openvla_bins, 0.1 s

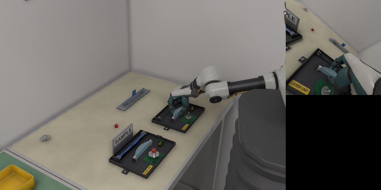R 142 68 1228, -8 83 55, -85 -35 40, 16, tips 15 30 124, 24 61 125, 7 61 126, -10 43 56, -22 42 51. Base. Camera 1477, -1 -88 -48

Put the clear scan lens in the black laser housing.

128 128 128 128 128 128 57 128 126 128 128 130 128 128 130 128 128 128 128 128 128 128 128 128 128
